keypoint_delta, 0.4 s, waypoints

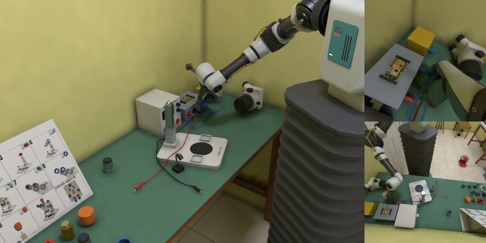R 61 781 1471, -36 93 2, 60 21 78, 5, tips 17 33 106, 18 62 108, 6 43 74, -10 41 66, -21 39 59. Base. Camera 1570, -2 51 86, 100 4 0

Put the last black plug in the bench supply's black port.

R420417409495496487495498497t501497501i499502500m500500500r500500500l500500500 B500500500
